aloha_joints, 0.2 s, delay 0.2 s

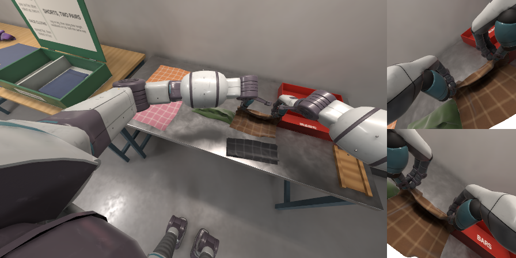R joints 83 50 -83 102 40 -52 53, 763 -186 85, 5 1 -100, 98 21 5, 0, tips 23 53 151, 31 69 154, 6 66 153. L joints 76 28 -74 99 26 -76 67, 750 -19 88, 4 -1 -100, -100 6 -5, 0, tips 23 -51 152, 31 -69 154, 7 -65 153. Torso joints 513. Base. Head 24 57. Camera 156 28 670, 49 22 -84, 41 -91 0
[1.322, 0.485, -1.298, 1.732, 0.454, -1.325, 1.162, 0.00, 0.023, -0.051, 0.152, 0.031, -0.069, 0.154, 0.007, -0.065, 0.153, 1.447, 0.873, -1.453, 1.772, 0.701, -0.913, 0.927, 0.00, 0.023, 0.053, 0.151, 0.031, 0.069, 0.154, 0.006, 0.066, 0.153, 0.513, 0.000, 0.000, 0.000, 0.421, 1.001]

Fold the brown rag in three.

[1.296, 0.512, -1.326, 1.830, 0.353, -1.356, 1.243, 0.00, 0.026, -0.079, 0.139, 0.029, -0.050, 0.146, 0.007, -0.058, 0.150, 1.400, 0.930, -1.437, 1.872, 0.588, -0.901, 1.002, 0.00, 0.025, 0.077, 0.139, 0.029, 0.051, 0.146, 0.006, 0.059, 0.149, 0.512, 0.000, 0.000, 0.000, 0.420, 1.001]
